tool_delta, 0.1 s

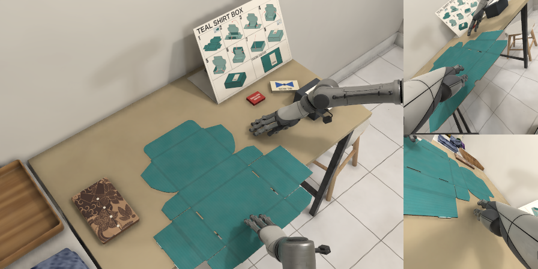R 301 1151 957, -5 100 -1, -100 -5 -6, 39, tips 31 105 101, 29 155 104, 5 165 110, -19 157 105. L 211 1124 499, 1 100 -4, 35 -4 -94, 39, tips 30 -105 101, 29 -155 104, 5 -166 110, -19 -156 105. Base. Camera 1148, 1 77 64, 100 -1 0

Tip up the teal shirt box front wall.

R481507503497501489499t500500500m500499501 L519504508500500501500t500500500m500500500r500501501 B500500500
